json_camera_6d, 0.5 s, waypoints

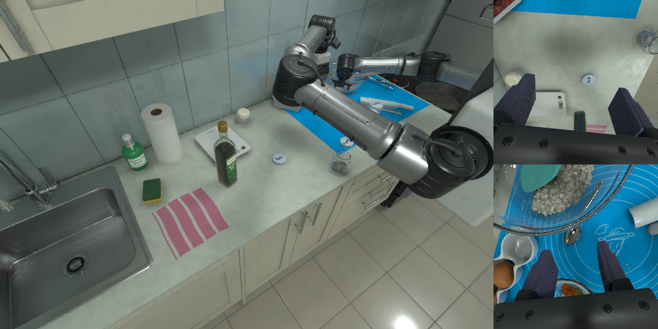R 480 -399 1333, 27 21 94, 87 36 -33, 52. L 246 -333 1006, 1 66 76, 42 68 -60, 94. Base. Camera 1756, -1 -67 -75
{"right": {"position": [0.480, -0.399, 1.333], "rotation": [0.405, -0.910, 0.092, 0.874, 0.356, -0.330], "gripper": 0.052}, "left": {"position": [0.246, -0.333, 1.006], "rotation": [0.905, -0.328, 0.270, 0.424, 0.681, -0.597], "gripper": 0.094}, "base": [0.000, 0.000, 0.000]}

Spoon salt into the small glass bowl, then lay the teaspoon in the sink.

{"right": {"position": [0.497, -0.370, 1.413], "rotation": [0.402, -0.907, 0.124, 0.883, 0.348, -0.315], "gripper": 0.052}, "left": {"position": [0.246, -0.333, 1.006], "rotation": [0.905, -0.328, 0.270, 0.425, 0.681, -0.597], "gripper": 0.094}, "base": [0.000, 0.000, 0.000]}
